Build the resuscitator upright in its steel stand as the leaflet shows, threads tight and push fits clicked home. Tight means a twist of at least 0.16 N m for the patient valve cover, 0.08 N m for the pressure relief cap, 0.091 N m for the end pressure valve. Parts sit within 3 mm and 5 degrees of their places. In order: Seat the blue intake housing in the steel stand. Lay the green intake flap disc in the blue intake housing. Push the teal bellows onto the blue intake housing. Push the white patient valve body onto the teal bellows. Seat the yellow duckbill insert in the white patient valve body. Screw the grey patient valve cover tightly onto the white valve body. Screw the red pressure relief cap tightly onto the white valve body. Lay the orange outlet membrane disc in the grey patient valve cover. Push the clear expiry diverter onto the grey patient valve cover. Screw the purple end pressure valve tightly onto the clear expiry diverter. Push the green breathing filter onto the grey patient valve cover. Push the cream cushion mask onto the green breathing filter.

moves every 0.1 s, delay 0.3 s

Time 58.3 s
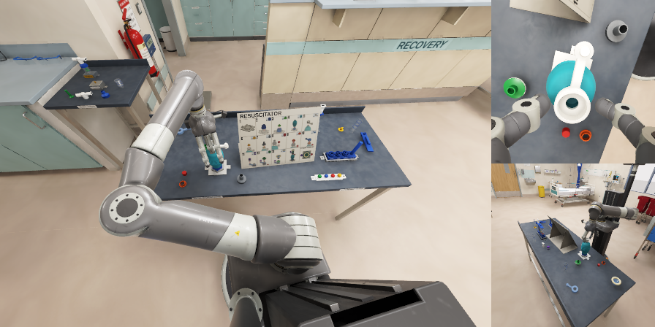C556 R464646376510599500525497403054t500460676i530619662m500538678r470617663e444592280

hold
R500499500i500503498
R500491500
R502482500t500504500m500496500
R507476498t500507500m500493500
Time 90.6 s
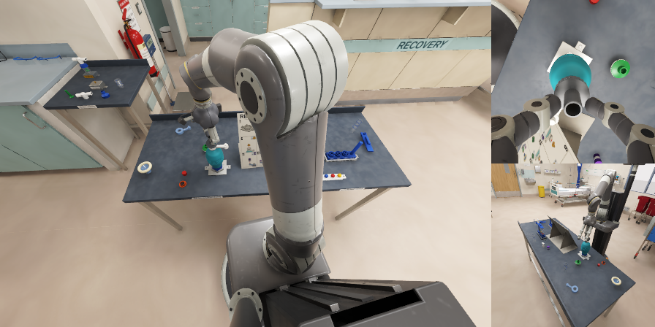C556 R464635377496600502434495575029t500473676i530624657m500525678r470625657e516529298

R499500500500452500500
R499500499500452499500
R500500500500452499500
R500500500500452500500
R500500500500452500500
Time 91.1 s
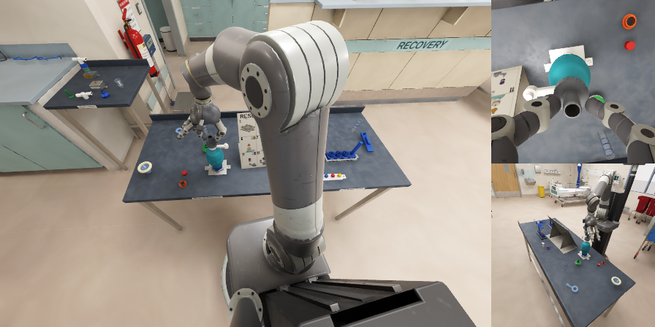C556 R464635377495600499400495503029t500473676i530624657m500525678r470625657e517529300

R500500500500453500500t500503500m500497500
R500500500500459500500t500504500m500495500
R500500500500467500500t500504500
R500500500500481500500t500504500m500495500
R499500500500494500500t500504500m500496500
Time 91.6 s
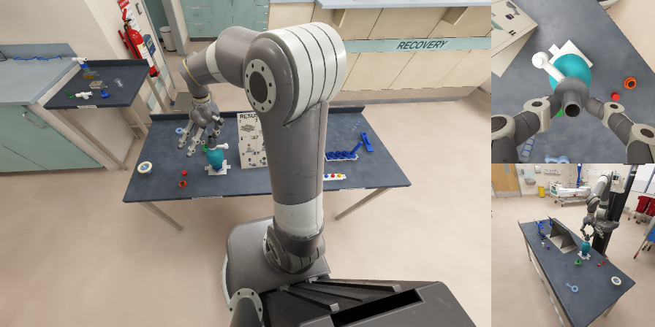C556 R464636376498600496442496419025t500475676i530624657m500523678r470625657e519530304

Rt500502499m500496498
R500500499500502500500t500512495i500496503m500481492r500495504
R501500500500512500500t500521491i500493506m500468484r500493506
R500500500500525500500t500525489i500492506m500464481r500492506
R500499500500537500500t500525489i500492506m500464481r500492506
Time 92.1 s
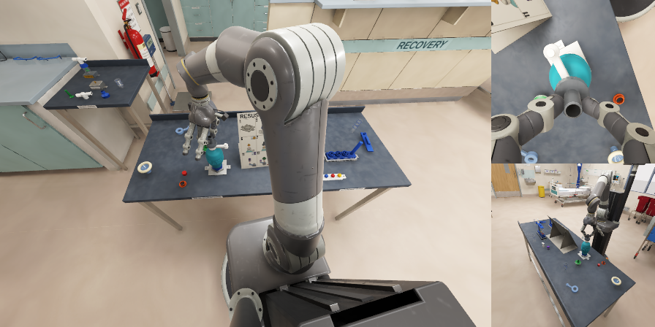C556 R464636376499600496456496410017t500478675i530623658m500518677r470623658e519531305

R501499501500546500500i500492506r500492506
R500499500500549500500i500492505r500492505
R501499500500548500500i500492505r500492505
R501499500500548500500i500492505r500492505
R501499500500548500500i500492505r500492505
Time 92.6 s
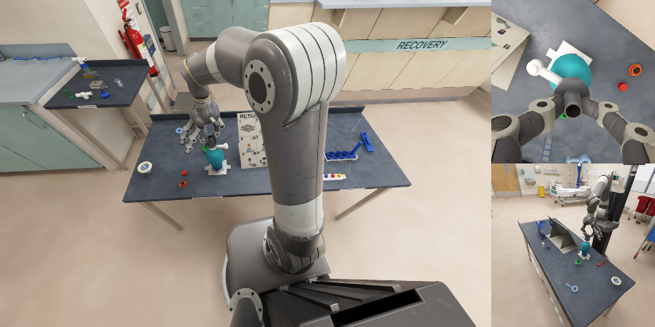C556 R464636377497600497408496462015t500479675i530611668m500517677r470611667e518530303

R501499500500548500500i500492505r500492505
R500499499500548501500i500493503r500491504
R501499500500548500500
R501499500500547500500
R500500499500546500500i500498501r500499501
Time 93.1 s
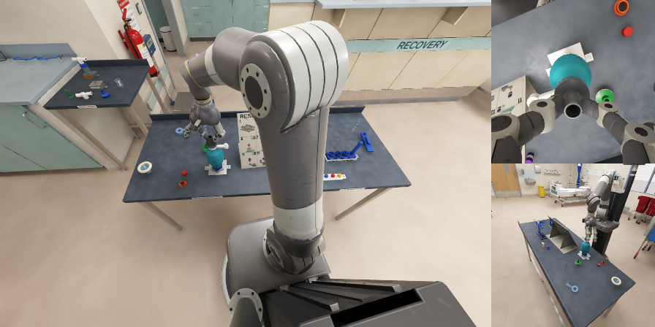C556 R465636377496600500409496542015t500479675i530600674m500517677r470600674e517529300

R500500499500547500500
R501499500500548500500
R500499500500548500500e492500495
R500499499500547500500
R500499499500548500500
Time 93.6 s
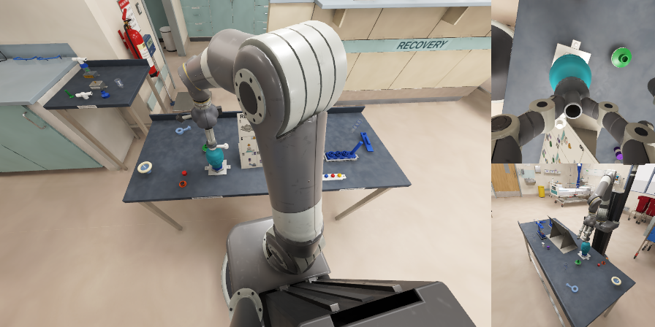C556 R465636377498600504487496599015t500479675i530595676m500517677r470595676e515529297

R500500499500548500500
R500500499500548501500
R500499499500549501500
R500499500499550500500
R499500500499550500500
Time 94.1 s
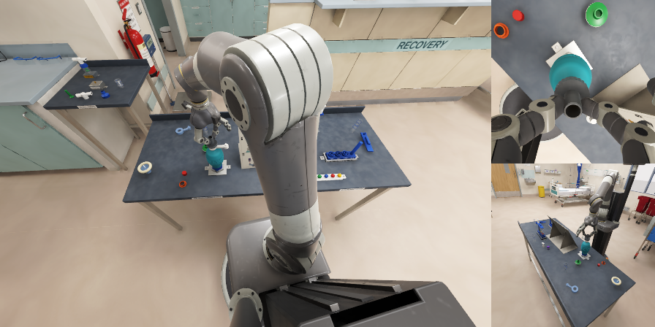C556 R465636376501600504564496577015t500479675i530595676m500517677r470595676e512529295

R499500500500551500500
R499499499500552500500
R499499500500552500500
R500499500500550500500
R500499500500542500500
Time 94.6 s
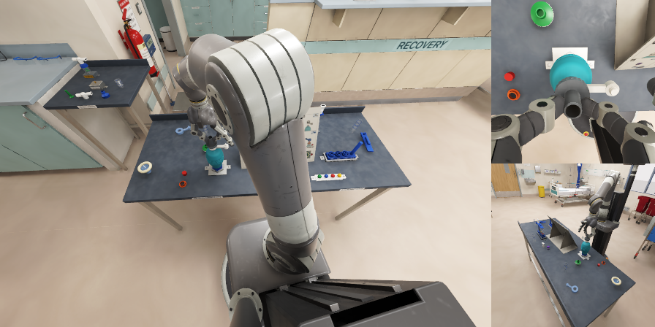C556 R464636376504600501598497481015t500479675i530595676m500517677r470595676e507531295

R500499500500531500500
R500499500500517500500
hold
hold
Rt500523489m500466482
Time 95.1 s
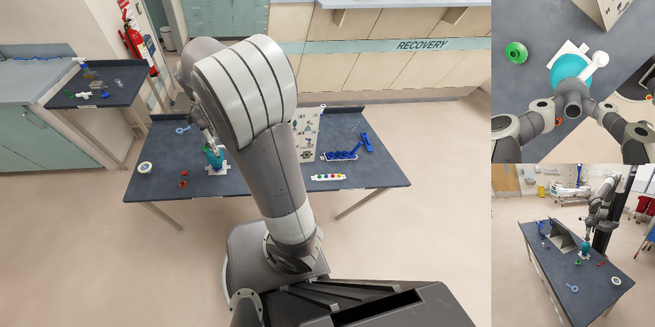C556 R464636376503600498564496423015t500479675i530595676m500517677r470595676e503532295

R500499500500502500500t500511496m500483493
R500499500500504500500t500499500m500500501
R500500500500503500500t500498500m500501500
R500500500500499500500t500497500m500502500
R500500500500487500500t500497500m500503499
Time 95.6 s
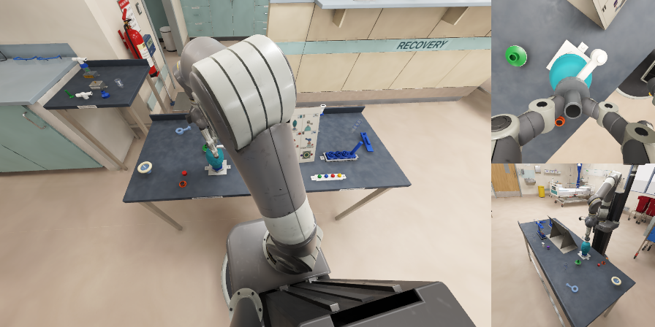C556 R464636376503600498561496421016t500479675i530595676m500518678r470595676e503532295

R500500500500474500500
R501500500500461500500t500499500
R501500499500451501500t500499500i500514492m500503501r500515492
R501500500500448500500t500499500i500517491r500519489
R501499500500447500500t500498500i500517490r500519489
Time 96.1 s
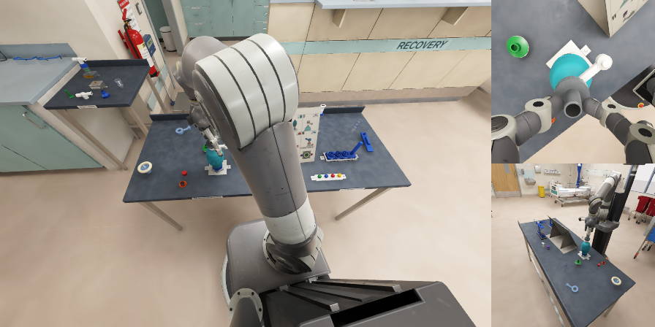C556 R464636376504600499585496448024t500475675i530595676m500522677r470595676e505531295

R500500500500448500500i500515490r500516489
R501500500500449500500i500513490m500501500r500511491
R501500500500450500500r500507494
R500499500501451501500i500505496r500504496
R501499500500452501500
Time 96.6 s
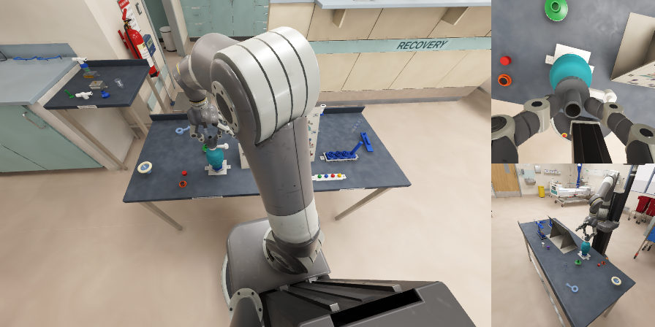C556 R465636376503600503590496544028t500473676i530619662m500524678r470620661e510530296

R501500500500452500500i500501499
R500501501500452500500
R500500501500453500500
R500499501501454500500
R500499501501454500500
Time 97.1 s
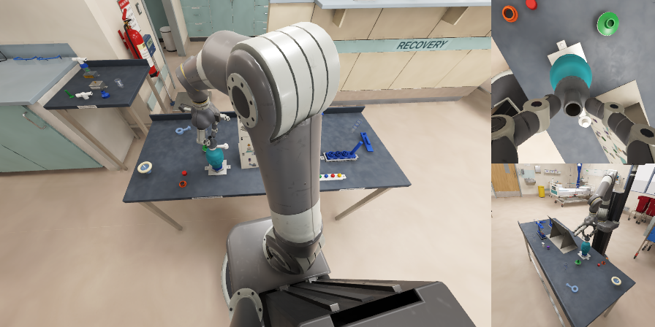C556 R465636376499600504517496598028t500473676i530624658m500525678r470624657e514529296

R500500500500454500500e501501502
R500500500500454500500
R499500500500454500500
R500500501500454500500
R500500501500453500500
